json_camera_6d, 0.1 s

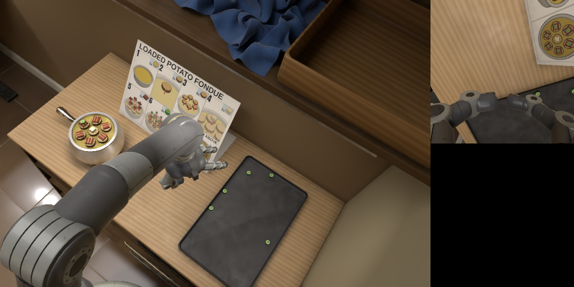R -91 107 1068, -4 47 88, 83 -48 29, 13, tips 0 -19 158, 30 125 157, 0 17 160, -30 122 159. Base. Camera 1923, 8 -49 -87
{"arm": {"position": [-0.091, 0.107, 1.068], "rotation": [-0.557, -0.744, 0.369, 0.830, -0.477, 0.290], "gripper": 0.013, "thumb": [0.000, -0.019, 0.158], "index": [0.030, 0.125, 0.157], "middle": [0.000, 0.017, 0.160], "ring": [-0.030, 0.122, 0.159]}, "base": [0.000, 0.000, 0.000]}

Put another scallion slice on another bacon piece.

{"arm": {"position": [-0.041, 0.141, 1.066], "rotation": [-0.564, -0.740, 0.367, 0.825, -0.484, 0.293], "gripper": 0.012, "thumb": [0.000, -0.019, 0.158], "index": [0.030, 0.125, 0.157], "middle": [0.000, 0.016, 0.160], "ring": [-0.030, 0.125, 0.157]}, "base": [0.000, 0.000, 0.000]}
